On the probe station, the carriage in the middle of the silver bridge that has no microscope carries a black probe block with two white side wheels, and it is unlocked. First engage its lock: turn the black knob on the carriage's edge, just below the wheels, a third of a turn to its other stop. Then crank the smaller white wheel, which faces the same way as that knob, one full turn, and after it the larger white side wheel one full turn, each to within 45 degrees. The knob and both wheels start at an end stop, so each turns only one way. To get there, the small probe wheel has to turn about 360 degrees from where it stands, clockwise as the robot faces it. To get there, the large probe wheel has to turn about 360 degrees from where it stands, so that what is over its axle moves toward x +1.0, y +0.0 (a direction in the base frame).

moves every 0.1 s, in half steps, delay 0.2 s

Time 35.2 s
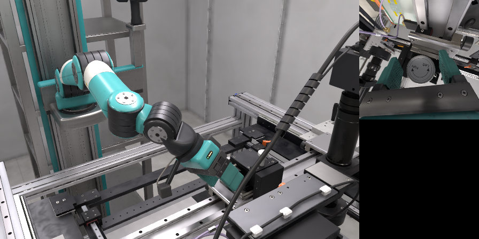C527 R523611391568573499452546575069e443566447

R472470502493496495514
R454458507485496487500
R444456512479496484522
R440458514476500483500
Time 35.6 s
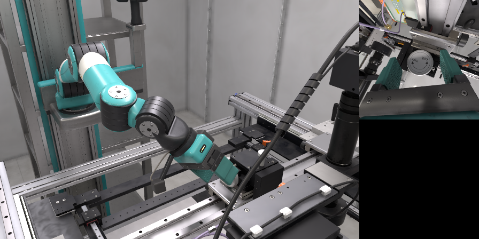C527 R518606392572570496453552571083e438555451

R447468510479504488500
R465478510486504494500
R481488507
R494498501
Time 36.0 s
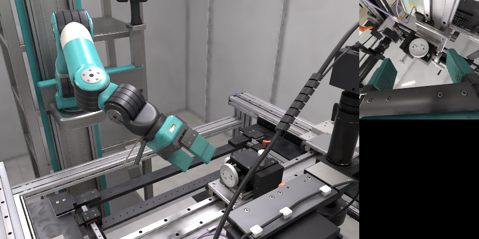C527 R507598394578561485460567562094e429540459

hold
hold
hold
hold
hold
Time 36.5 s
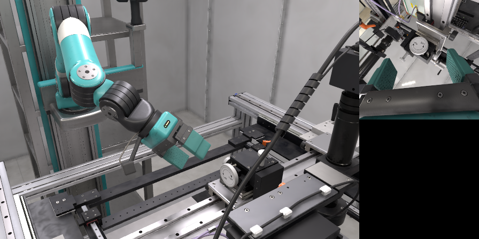C527 R506598395578561485460567562094e429539459

R499500498
hold
hold
hold
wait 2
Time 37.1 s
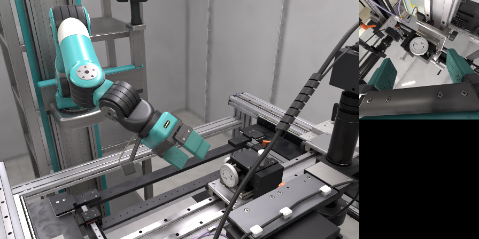C527 R506598394578561485460567562094e429540459

hold
hold
hold
hold
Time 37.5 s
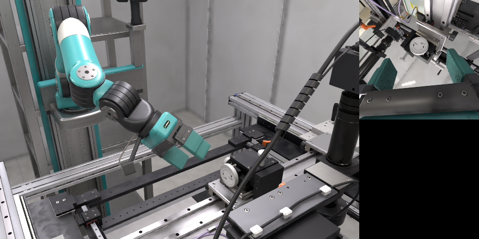C527 R506598394578561485460567562094e429540459

hold
hold
hold
hold
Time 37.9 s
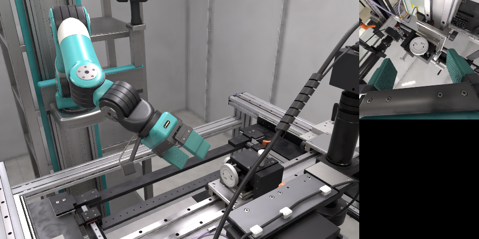C527 R506598394578561485460567562094e429540459

done
